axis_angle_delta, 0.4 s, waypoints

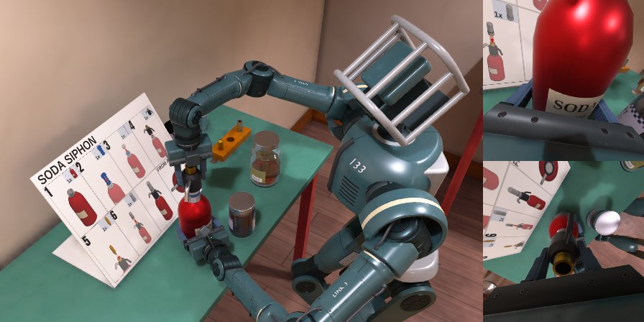R 526 -31 1081, 1 0 -100, -95 -30 0, 52. L 531 -41 880, 45 -88 -17, -89 -46 0, 93. Base. Camera 425 846 1914, -3 -75 -66, -100 4 0

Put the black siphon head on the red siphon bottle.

right position: 0.0 0.0 -1.4; rotation: -0.95 0.11 -0.29 0.3; gripper: 4.1
left position: 0.0 0.0 0.0; rotation: 0.21 0.25 0.95 0.8; gripper: 7.6
base: -0.1 0.0 0.0
